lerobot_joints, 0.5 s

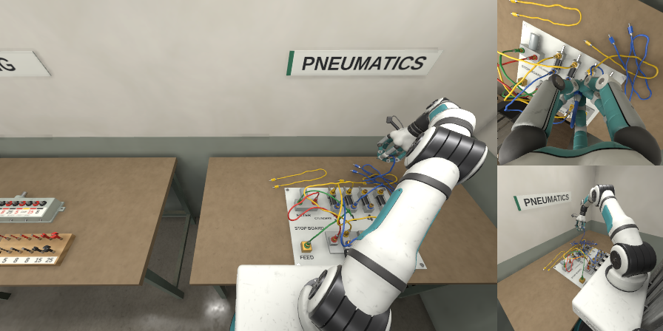R joints 40 56 55 16 78 74, 618 -386 278, 7 29 -95, -48 -83 -29, 6, tips 0 -9 144, 8 -2 140, 6 8 144, -7 13 144, -13 -5 143. Torso joints 842. Base. Camera 21 184 934, 64 0 -77, 0 -100 0
{"j1.pos": 40.4, "j2.pos": 55.8, "j3.pos": 54.6, "j4.pos": 15.9, "j5.pos": 78.0, "j6.pos": 74.3, "grip.pos": 4, "thumb_x.pos": 0.0, "thumb_y.pos": -9.0, "thumb_z.pos": 143.6, "index_x.pos": 7.6, "index_y.pos": -2.2, "index_z.pos": 140.1, "middle_x.pos": 5.7, "middle_y.pos": 8.0, "middle_z.pos": 144.2, "ring_x.pos": -6.8, "ring_y.pos": 12.5, "ring_z.pos": 143.9, "little_x.pos": -12.6, "little_y.pos": -5.0, "little_z.pos": 143.3, "t1.pos": 841.6, "forward.pos": 0.0, "left.pos": 0.0, "turn_left.pos": 0.0}

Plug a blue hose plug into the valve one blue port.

{"j1.pos": 48.7, "j2.pos": 42.2, "j3.pos": 79.2, "j4.pos": 18.7, "j5.pos": 74.4, "j6.pos": 100.0, "grip.pos": 25, "thumb_x.pos": 0.0, "thumb_y.pos": 22.0, "thumb_z.pos": 114.6, "index_x.pos": -25.5, "index_y.pos": 8.8, "index_z.pos": 103.1, "middle_x.pos": -19.3, "middle_y.pos": -27.0, "middle_z.pos": 95.2, "ring_x.pos": 17.2, "ring_y.pos": -23.5, "ring_z.pos": 98.9, "little_x.pos": 27.4, "little_y.pos": 9.0, "little_z.pos": 99.3, "t1.pos": 841.6, "forward.pos": 0.0, "left.pos": -0.1, "turn_left.pos": 0.0}
